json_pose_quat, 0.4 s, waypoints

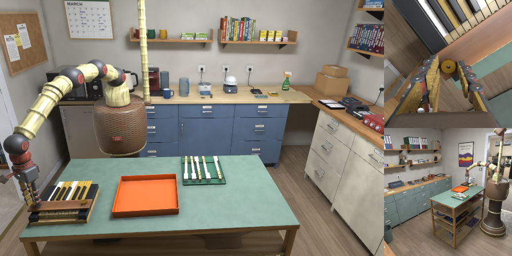R 811 -245 96, 0 0 -100, 54 84 0, 33. Base. Camera 1715 334 853, -90 10 -42, 10 100 2
{"arm": {"position": [0.811, -0.245, 0.096], "rotation": [0.003, -0.284, -0.959, -0.002], "gripper": 0.033}, "base": [0.000, 0.000, 0.000]}

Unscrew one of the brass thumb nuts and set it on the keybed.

{"arm": {"position": [0.810, -0.244, 0.095], "rotation": [0.001, -0.656, -0.755, 0.000], "gripper": 0.032}}
